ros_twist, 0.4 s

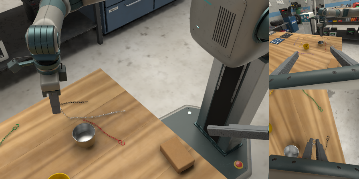R 666 -84 72, 8 -1 -100, -30 -95 -1, 13. L 478 357 254, 53 -75 -40, -81 -58 1, 128. Camera 746 523 761, -35 -58 -74, -85 52 0

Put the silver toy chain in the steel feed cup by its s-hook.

right_twist: {linear: {x: -0.150, y: 0.065, z: 0.153}, angular: {x: -0.02, y: -0.21, z: 0.28}}
right_gripper: {position: 0.010}
left_twist: {linear: {x: 0.000, y: 0.000, z: 0.000}, angular: {x: 0.00, y: 0.00, z: 0.00}}
left_gripper: {position: 0.128}
